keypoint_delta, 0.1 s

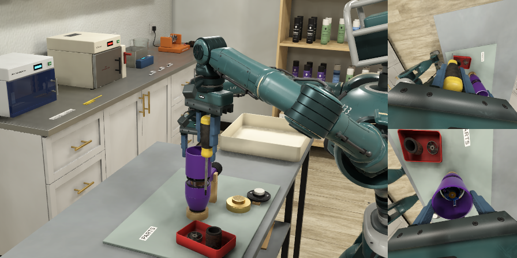R 25 582 1411, 0 100 1, -93 0 37, 81. L 39 407 1090, 0 100 -1, -71 0 71, 29. Base. Camera 1622, 1 33 94, 100 -2 0

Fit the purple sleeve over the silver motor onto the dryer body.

R501503500494499502504499498 L500500500520499480480500520 B500500500
